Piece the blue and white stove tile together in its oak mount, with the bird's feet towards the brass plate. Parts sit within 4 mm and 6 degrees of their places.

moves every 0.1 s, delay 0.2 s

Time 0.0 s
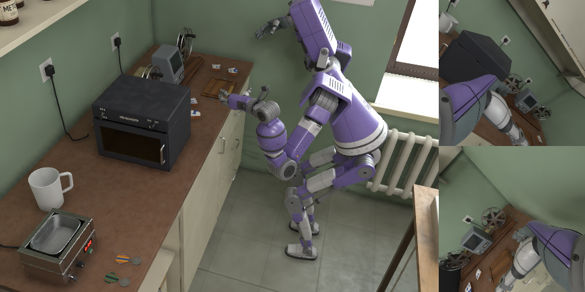C540 R568742769435538434446538575096t515488623i521606624m504606625r487607622e642784775 L525739621497517598599488505096t515512623i521394624m504394625r487393622e575800575

hold
B501500503
B502500512
B504500524
B506500536
B508500547
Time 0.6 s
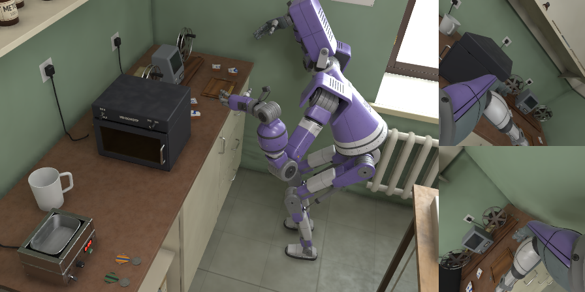C540 R565742768436538433445538574096t515488623i521606624m504606625r487607622e640784775 L525739618495517598599489507096t515512623i521394624m504394625r487393622e576800574

B509500557
B511501566
B512501573
B513501576
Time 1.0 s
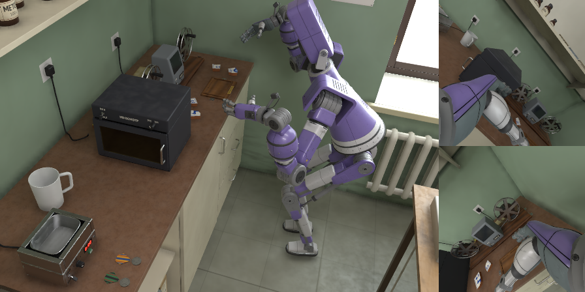C540 R546742755447538424434538565096t515488623i521606624m504606625r487607622e622784773 L528738602481517597597489521096t515512623i521394624m504394625r487393622e584800566

B514501579
B514501582
B513501581
B513500578
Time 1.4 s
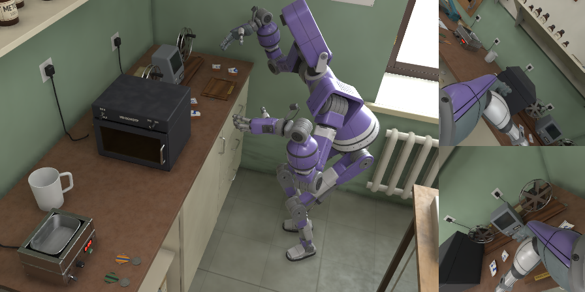C540 R521742732465538415422538549096t515488623i521606624m504606625r487607622e591784766 L537738578460517590590489542096t515512623i521394624m504394625r487393622e599800556

B512500573
B511500566
B510501557
B508501547
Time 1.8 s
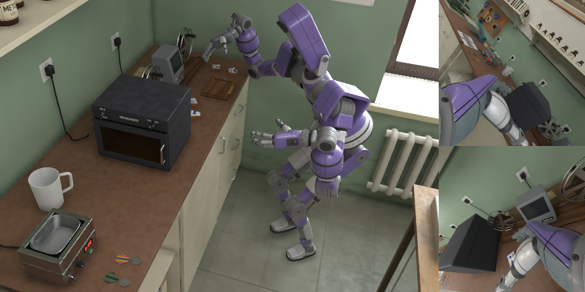C540 R502743703485538409413538531096t515488623i521606624m504606625r487607622e562784752 L552739557441517579579488561096t515512623i521394624m504394625r487393622e617800548

B506500537
B504500524
B502500512
hold
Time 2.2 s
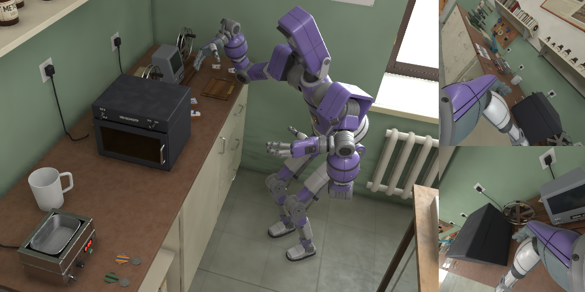C540 R494742684496538408410538519096t515488623i521606624m504606625r487607622e546784739 L562739546432517571570488570096t515512623i521394624m504394625r487393622e630800546

hold
hold
hold
hold
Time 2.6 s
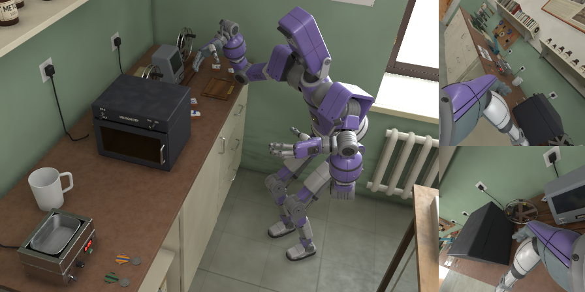C540 R493742683497538408409538518096t515488623i521606624m504606625r487607622e544784737 L563739545431517570569489571096t515512623i521394624m504394625r487393622e631800546

hold
R500497500e502496503 L500497500e506497499
R500492500e506489508 L500492500e516489497
R501485501e508481510 L501485500e521481496
R501478501500500501500e508474511 L501478500e522474495
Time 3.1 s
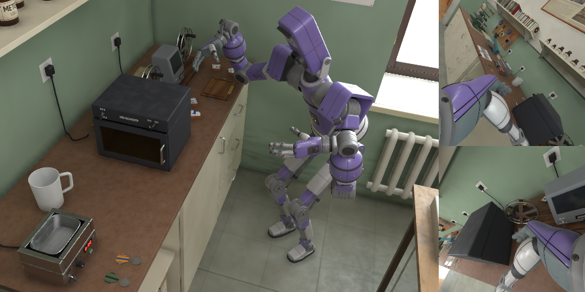C540 R493742683498538408409538518096t515488623i521606624m504606625r487607622e544783738 L563738545431517570569489571096t515512623i521394624m504394625r487393622e632799546

R500472500e506469511 L501473501500500501500e520469494
R500472500e504468509 L500472501e517468494
R501474501e504472506 L501474500e513471497
R500477501e505476504 L501478500e510474500
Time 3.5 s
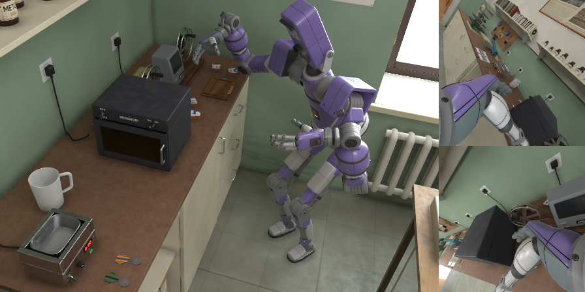C540 R494732683497538408409537518096t515488623i521606624m504606625r487607622e547773742 L564728545431517570570489571096t515512623i521394624m504394625r487393622e641789543

R500479500e505477503 L500479500e509475501
R500477500e505475504 L500476500499500500500e509473500
R500476500e506474504 L500476500e509472500
R500476500499500501500e506474504 L501477500e509473501
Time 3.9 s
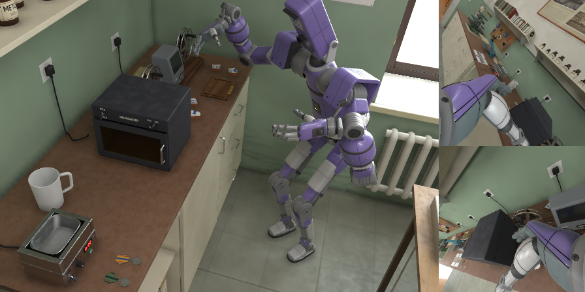C540 R494722683497538407409537518096t515488623i521606624m504606625r487607622e549762744 L564718545431516570570489571096t515512623i521394624m504394625r487393622e645777542

R501478500e506475504 L500478500e509474502
R501478500e506475504 L500478500e509473503
R500481500e507474504 L500480500e510474504
R499482500501500499500e508474505 L500482500e512474505
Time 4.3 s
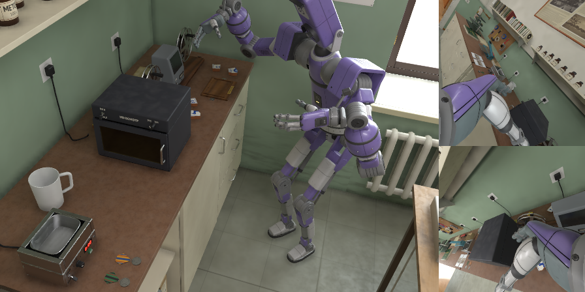C540 R494711683497537407409537517096t515488623i521606624m504606625r487607622e551750746 L564708545431517570570490571096t515512623i521394624m504394625r487393622e649765542

R499487500e510476504 L499487500e513477508
R498495499e509484504 L498496499501500499500e512484505
R498502499500501499500 L498502499e508493502
hold
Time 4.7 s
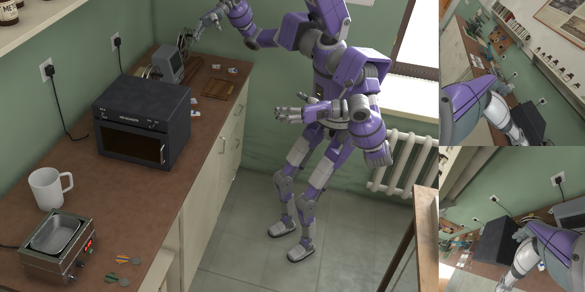C540 R494705683498538407409537518096t515488623i521606624m504606625r487607622e554740748 L564701545431517570570490571096t515512623i521394624m504394625r487393622e654754544

R500498500500500500500 L500498500
hold
hold
Rm500499500
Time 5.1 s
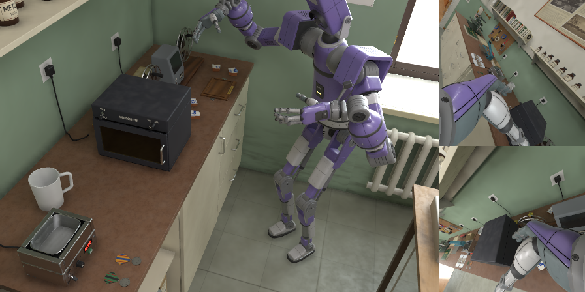C540 R493706683498538408409538518096t515488623i521606624m504606625r487607622e556739749 L563702545431517570570489571096t515512623i521394624m504394625r487393622e656753545

Ri498500500m500488501r500494501
Ri496500500m500457488r500467498
Ri495500500m501443464r502439474
Rm502458455r502446453
Ri498500500m502482467r505472451
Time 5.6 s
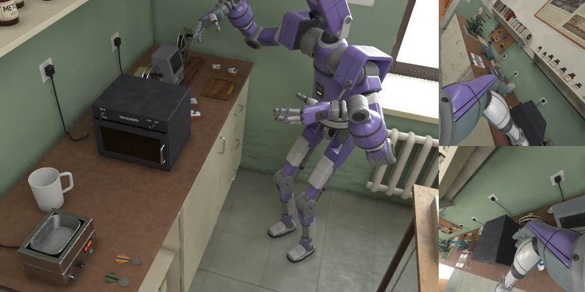C540 R493706683498538408409538518087t515488623i518605624m504574620r487583622e555738749 L563702545431517570570489571096t515512623i521394624m504394625r487393622e656753545

Rm501496486r501493474
Rm500498493
Rm500499495r500500495
R501499500r500501496
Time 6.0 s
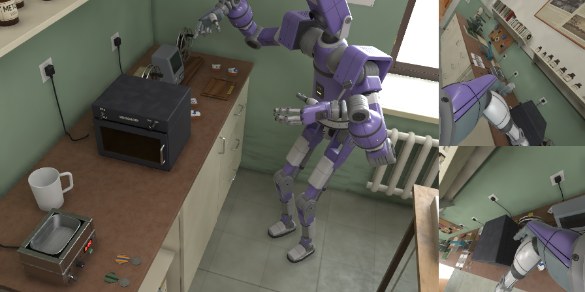C540 R493706683498538408409538518072t515488623i515605624m506544578r490539570e555738749 L563702545431517570570489571096t515512623i521394624m504394625r487393622e656753545

R501499498498500499500
R502498495494500497500e502501501
R504496490489500494500e503501502
R506494487485499491500e504502502
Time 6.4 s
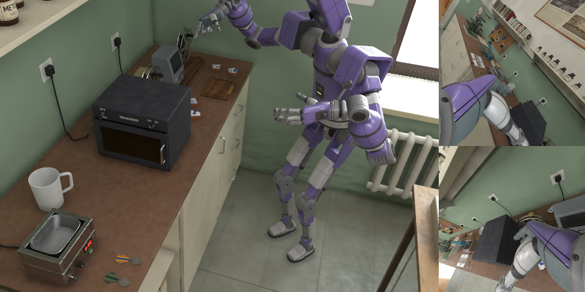C540 R494705682498536407410540517072t515488623i515606624m506543574r490540566e555739749 L563702545431517570570489571096t515512623i521394624m504394625r487393622e656753545

R508491484481499488500e505503501
R509489483476499483500e506505501
R510486483472499479500e507506501 L500500500
R511484484468498473500e509507502
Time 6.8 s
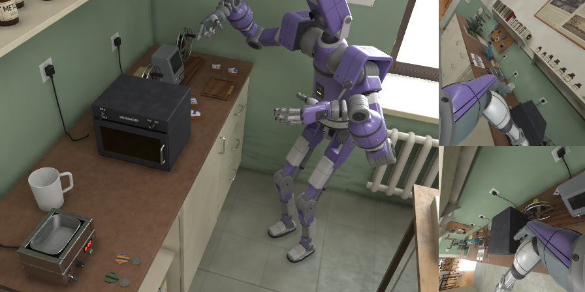C540 R496702676502513401417555505072t515488623i515606624m506543574r490540566e557739749 L563702545431517570570489571096t515512623i521394624m504394625r487393622e656753545

R511480487464498468500e510506503
R508480491462498463500e512507503
R504479496460497457500e513507503
R499479503458495452500e514506504
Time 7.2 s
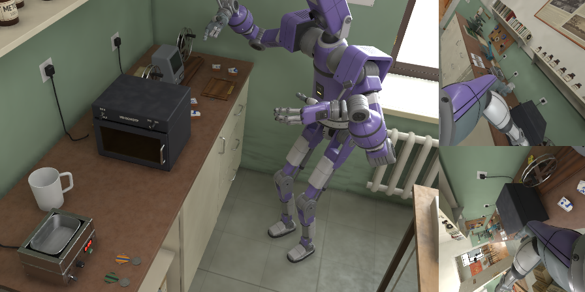C540 R500693670500465406445578471072t515488623i515606624m506543574r490540566e561742750 L563702545431517570570489571096t515512623i521394624m504394625r487393622e656753545

R493485509457494448500e515507504
R487489515456493443500e516507504
R482495520455491440500e516506504
R478505523454490439500e517505504
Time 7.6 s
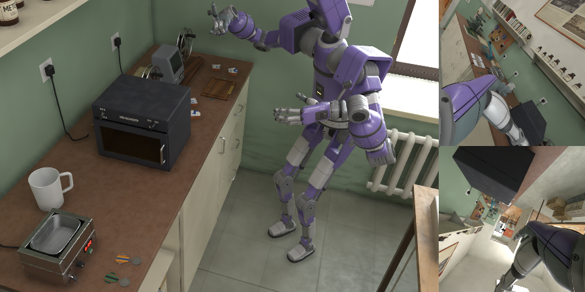C540 R498684673464428440504563422072t515488623i515606624m506543574r490540566e566744752 L563702545431517570570489571096t515512623i521394624m504394625r487393622e656753545

R474516526452490436500
R473525527450490436500
R473536527449491437500
R477543526450493440500
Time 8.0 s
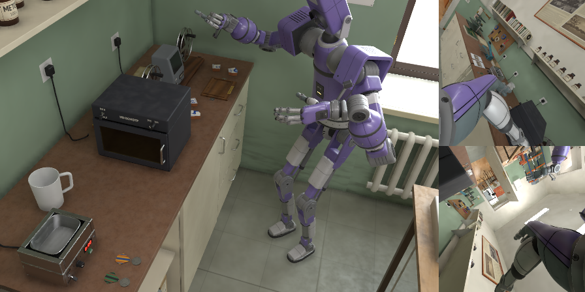C540 R486688685413458474538478410072t515488623i515606624m506543574r490540566e573746754 L563702545431517570570489571096t515512623i521394624m504394625r487393622e656753545

R481550524450494442500
R486554522451497445500
R492557519453501448500e517498505
R498557517456504451500
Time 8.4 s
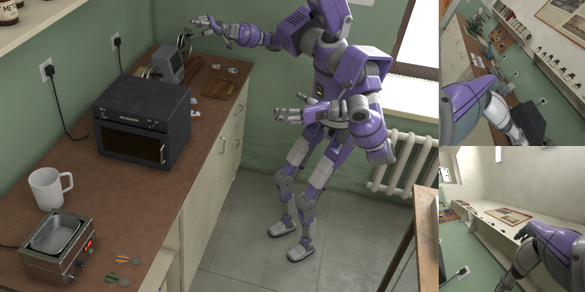C540 R477710695407522471491410458072t515488623i515606624m506543574r490540566e581747756 L563702545431517570570489571096t515512623i521394624m504394625r487393622e656753545

R503557515458506454500e515496505
R507554513462508457500e514496505
R511549511467509462500e512495504
R513544509471510466500e511495504
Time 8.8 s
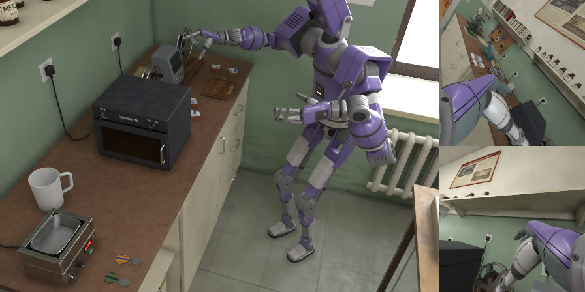C540 R477735701432554450431429516072t515488623i515606624m506543574r490540566e588746758 L563702545431517570570489571096t515512623i521394624m504394625r487393622e656753545

R514538507476510471500e509496503
R513531505481509476500e507497502
R511524504486508482500e505497502
R509518503490506487500
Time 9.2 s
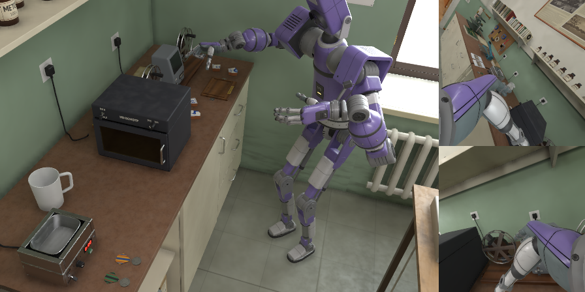C540 R483753704451558435414479546072t515488623i515606624m506543574r490540566e593744759 L563702545431517570570489571096t515512623i521394624m504394625r487393622e656753545

R506511501495503492500
R502503500498501496500
hold
hold
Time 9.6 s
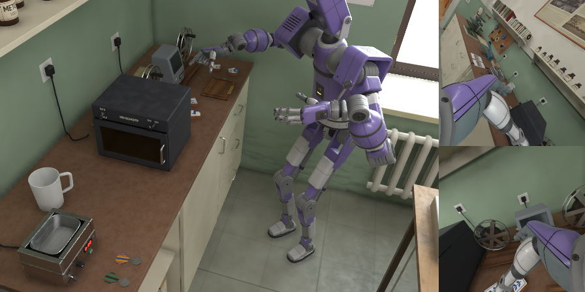C540 R487759705456557431416500554072t515488623i515606624m506543574r490540566e595744759 L563702545431517570570489571096t515512623i521394624m504394625r487393622e655753545

hold
R501504510502504499500t500502500i500499500
R502509521504508497500t500507502i500493502
R504514532505511496500t500512501i500488501
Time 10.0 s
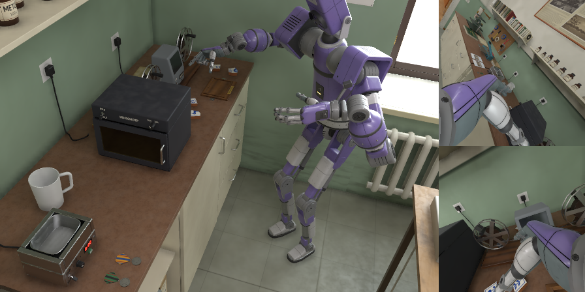C540 R487759705456558431416500554072t515488623i515605624m506543574r490540566e595744760 L563702545431517570570489571096t515512623i521394624m504394625r487393622e655753545

R505517539506513494500t500515501i500485501e513502498
R507519545507515493500i500488500e513500499
R508518546508516492500t500504500i500495500e511499500
R509517547508517492500t500504500i500497500e509500500
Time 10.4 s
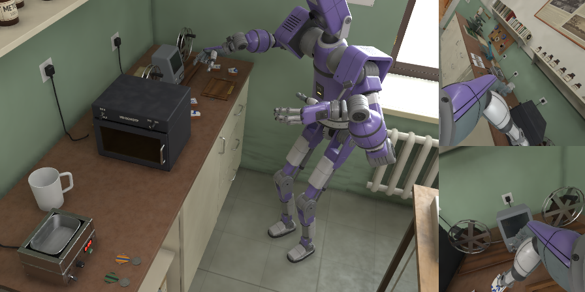C540 R488765719450566444426501567049t515503625i515590625m506543574r490540566e599745759 L563702545431517570570489571096t515512623i521394624m504394625r487393622e655753545

R509514546507516491500t500505500i500496500
R510514544506516491500t500515499i500485499m500500498r500500498
R510513542506516491500t500501500i499500500m500501500r501500500
R509514540506516490500i500504500m500500501r500500501
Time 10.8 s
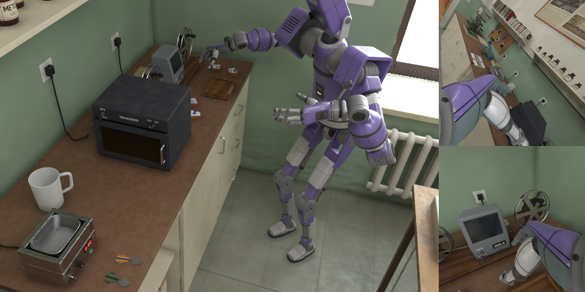C540 R492773740448577463444502583040t515509625i515584625m506543574r490540566e603745759 L563702545431517570570489571096t515512623i521394624m504394625r487393622e655753545

R508513537505516489500r500500501e492494504
R508513534504515489500e488493504
R508513531504515489500i500501500e487493504
R508513529504514488500
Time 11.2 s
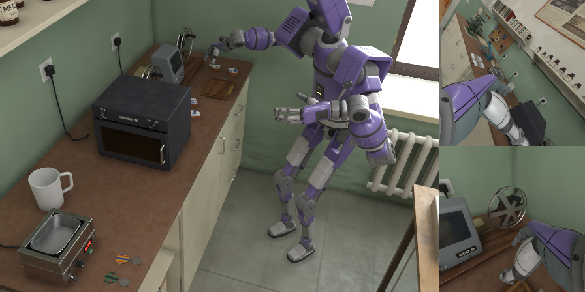C540 R497779757453586480465502594041t515509625i515585625m506543574r490540566e602744759 L563702545431517570570489571096t515512623i521394624m504394625r487393622e656753545

R508511527504514487500
R509511527503514487500
R509510527503514487500
R509510526502513486500
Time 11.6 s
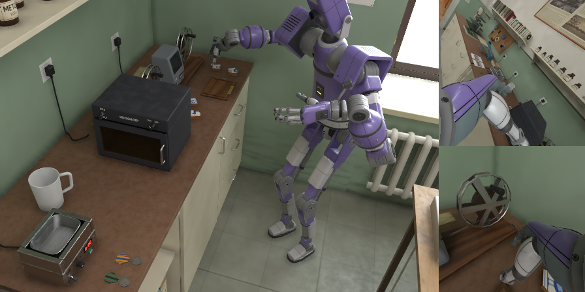C540 R501784769467594493485502599041t515508625i515585625m506543575r490540566e597741761 L563702545431517570570489571096t515512623i521394624m504394625r487393622e656753545

R509509525501513486500
R509507522501512488500
R508506518500510490500
R506504514500507492500e488491502
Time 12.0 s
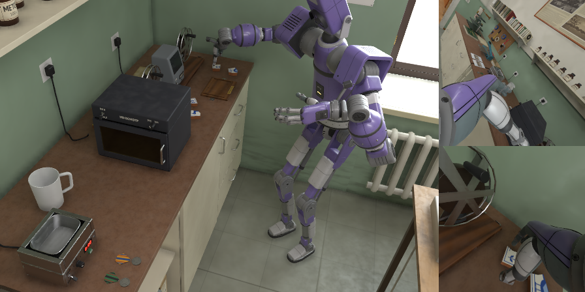C540 R505788780484599500504501600041t515508625i515585625m506543575r490540566e588738762 L563702545431517570570489571096t515512623i521394624m504394625r487393622e656753545

R504503509500504495500
R501501504500502498500
hold
R500500500
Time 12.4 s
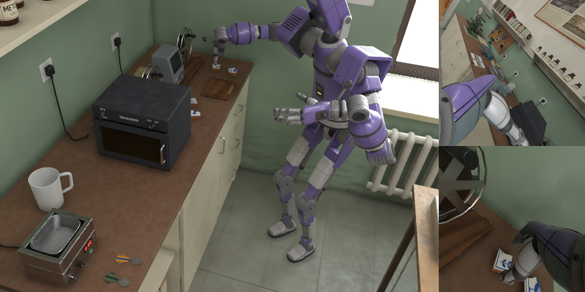C540 R508790785494600501513500599041t515508625i515585625m506543575r490540566e583736762 L563702545431517570570489571096t515512623i521394624m504394625r487393622e656753545

hold
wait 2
R500510501
R500520501500500499500
R500524501
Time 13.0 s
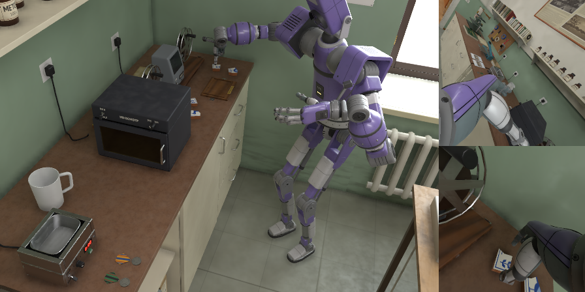C540 R508790786494600501513500599041t515508625i515585625m506543575r490540566e583735762 L563702545431517570570489571096t515512623i521394624m504394625r487393622e656753545

R500520501
R500516500
R500512500
R500507500
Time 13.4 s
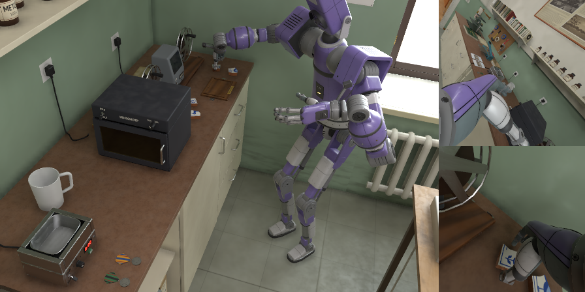C540 R508800786495600501514500599041t515508625i515585625m506543575r490540566e582738761 L563702545431517570570489571096t515512623i521394624m504394625r487393622e656753545

hold
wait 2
Rt500503500i500495500
hold
Rt500503500i500495500
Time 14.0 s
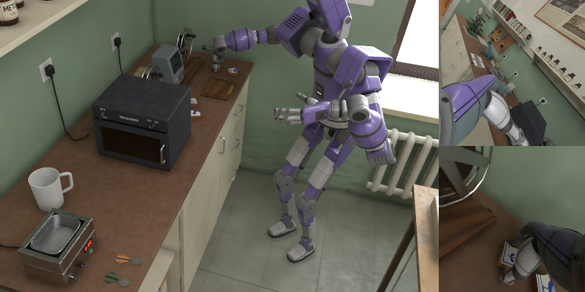C540 R508802786495600501514500599041t515508625i515585625m506543575r490540566e582739760 L563702545431517570570489571096t515512623i521394624m504394625r487393622e656753545

Rt500503500i500495500
Rt500503500i500495500
Rt500503500i500495500
Rt500503500i500495500
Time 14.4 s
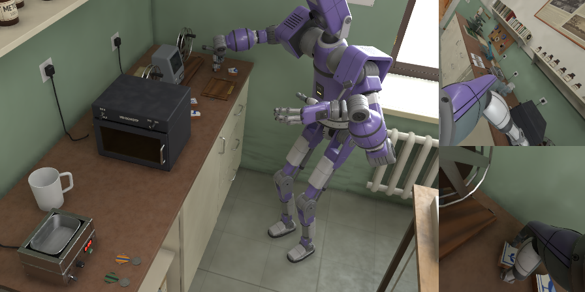C540 R508802786495600501514500599035t515512625i515579625m506543575r490540566e582739760 L563702545431517570570489571096t515512623i521394624m504394625r487393622e656753545

Rt500504500i500495500
Rt500505500i500495500
Rt500505500i500499500
Rt500504499i500495499m500500499
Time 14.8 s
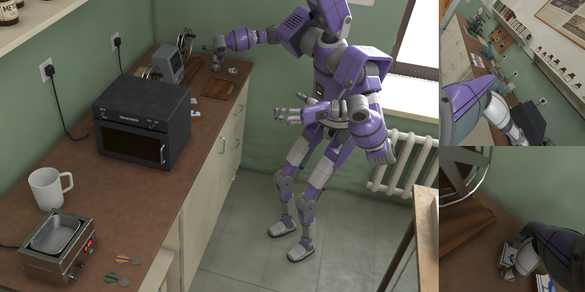C540 R508802786495600501514500599028t515515625i515573626m506543574r490540566e582739760 L563702545431517570570489571096t515512623i521394624m504394625r487393622e656753545

Rt500511498i501488497m500500497r500500497
Rt501517496i502481495
Rt501519496i502481495m500500497r500500497
R500494499500499500500t501519496i502481495m500500497r500500497
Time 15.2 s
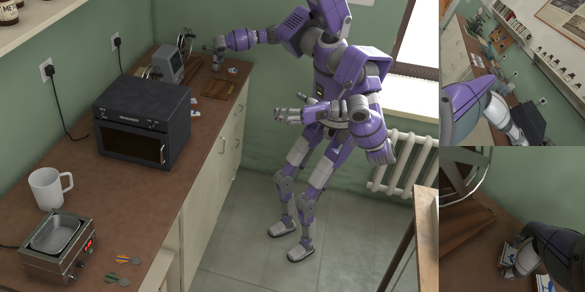C540 R508802786495600501514500599026t515517624i515572625m506543573r490540565e582739760 L563702545431517570570489571096t515512623i521394624m504394625r487393622e656753545

R499485498500498500500m500500497r500500497
R496480494500493500500m500500497r500500497
R493480490500487500500m500500497r500500497e505491505
R491483487500483500500e505491505
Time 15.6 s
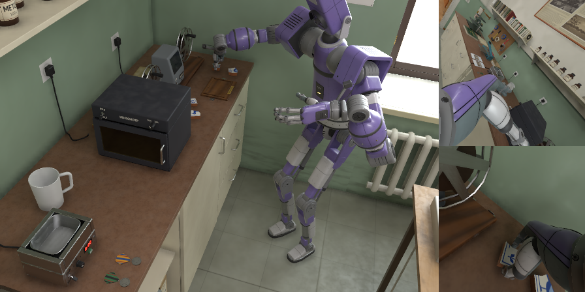C540 R508799786495600501512500599024t515518624i515571625m506543569r490540561e582738761 L563702545431517570570489571096t515512623i521394624m504394625r487393622e656753545

R490486485500481499500m500500497r500501498e506493504
R490489485500480499500e506493504
R490490485500480500500
R490491485500480500500m500501498r500501499
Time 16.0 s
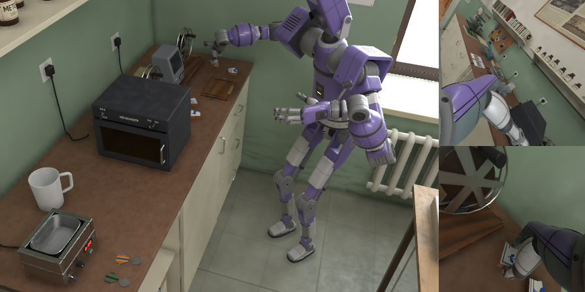C540 R505792781495600500490500599024t515518624i514571625m506543566r490541558e584735763 L563702545431517570570489571096t515512623i521394624m504394625r487393622e656753545

R491492486500480500500
R491493486499479500500
R492493486499480500500t500519496m500501499r499501499
R492494486500480499500
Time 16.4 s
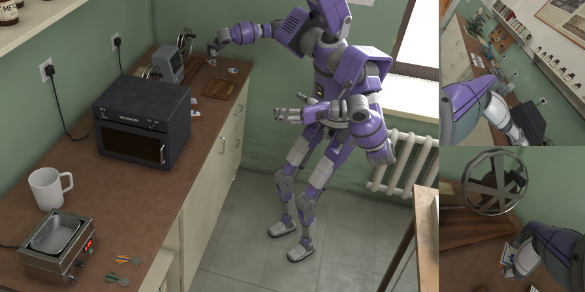C540 R500788774496600499461500592025t515518624i514571625m506544563r490542557e587733764 L563702545431517570570489571096t515512623i521394624m504394625r487393622e656753545

R492494487500480500500
R492495488500480500500e503495502
R492495488500480500500e502492503
R492496488500480500500
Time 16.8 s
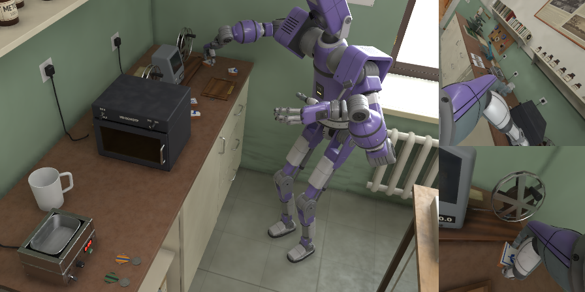C540 R497786769497600497436500577025t515518624i514571625m506545562r489543556e589732764 L563702545431517570570489571096t515512623i521394624m504394625r487393622e656753545

R493497489499480500500
R494497490499480500500
R495497490499481500500
R495498490500480500500
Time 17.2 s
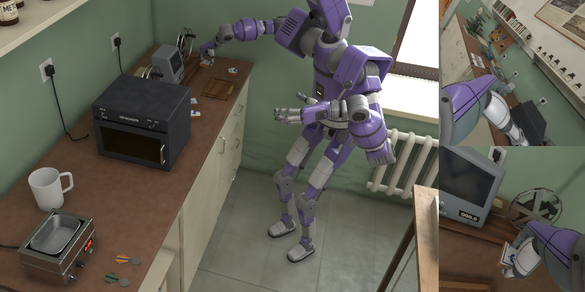C540 R494784764499600497417501555025t515518624i514571625m506545562r489543556e589729765 L563702545431517570570489571096t515512623i521394624m504394625r487393622e656753545

R496499491500480500500
R498500492499480500500
R499500493499480501500
R500501493499480501500
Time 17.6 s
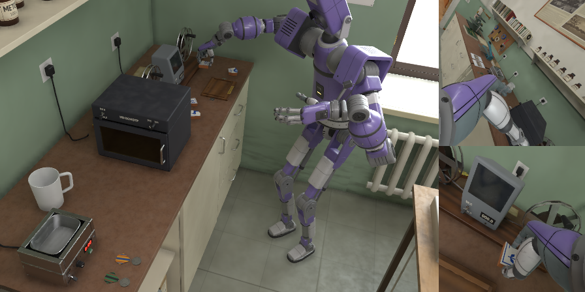C540 R492783760500600496404501529025t515518624i514571625m506545562r489543556e589728766 L563702545431517570570489571096t515512623i521394624m504394625r487393622e656753545

R502502493500480500500
R504503493500480500500e498496501
R506504494500480500500e500496501
R508504494499480500500e501500500
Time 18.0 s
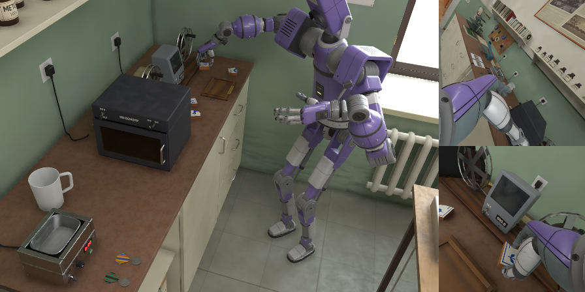C540 R492784756501600495400501501025t515518624i514571625m506545562r489543556e589727766 L563702545431517570570489571096t515512623i521394624m504394625r487393622e656753545

R511505494499480500500
R513506493500480500500
R515507493500479500500
R517507492500479500500
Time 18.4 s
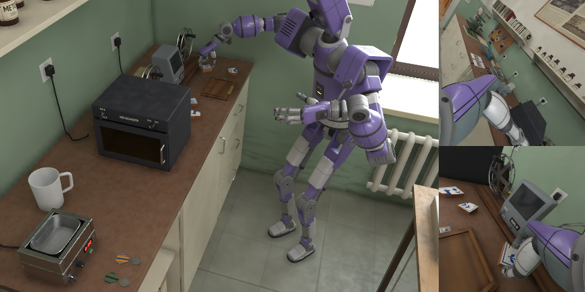C540 R495786754502600495404500472025t515518624i514571625m506545562r489543556e590726766 L563702545431517570570489571096t515512623i521394624m504394625r487393622e656753545

R518507492500480500500
R520508492500480500500
R522508492500480500500t499518496i503480495
R524508491500480500500
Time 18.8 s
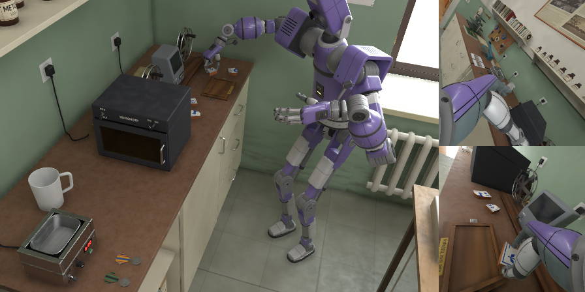C540 R502789750503600496416500445025t515518624i514571625m506545562r489543556e592730765 L563702545431517570570489571096t515512623i521394624m504394625r487393622e656753545

R526508490500480500500
R525509491500482500500
R523508492500483500500t502519496
R518506494500487500500
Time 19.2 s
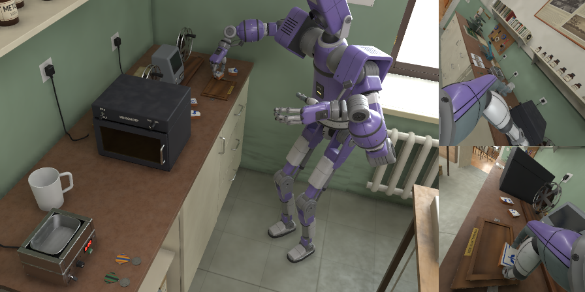C540 R512792747504600497435500424026t513518624i514571625m506545562r489543556e595732765 L563702545431517570570489571096t515512623i521394624m504394625r487393622e656753545

R514504495500491500500e504498501
R508502497500495500500
R504501499
R501500500
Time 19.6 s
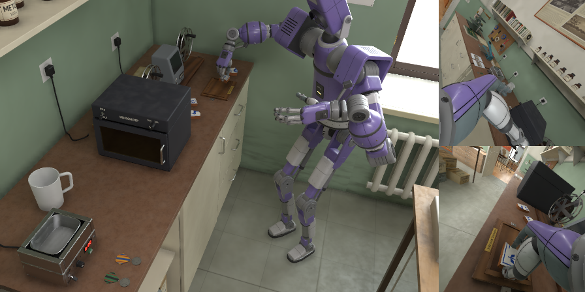C540 R520795744504600498451500413026t514518624i514571625m506545562r489543556e598733764 L563702545431517570570489571096t515512623i521394624m504394625r487393622e656753545

R500500500500500499500
hold
hold
R500502500499498500500
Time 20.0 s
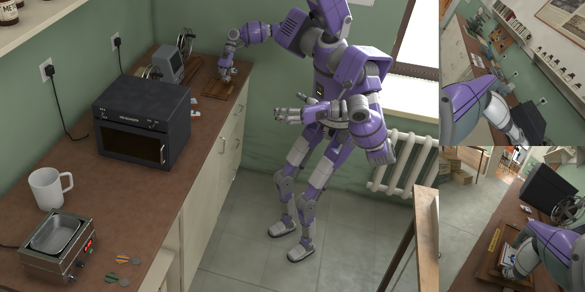C540 R521795744504600498453500412026t514518624i514571625m506545562r489543556e598733765 L563702545431517570570489571096t515512623i521394624m504394625r487393622e656753545

R499505500499497499500
R499508500
R500509500
R501507501
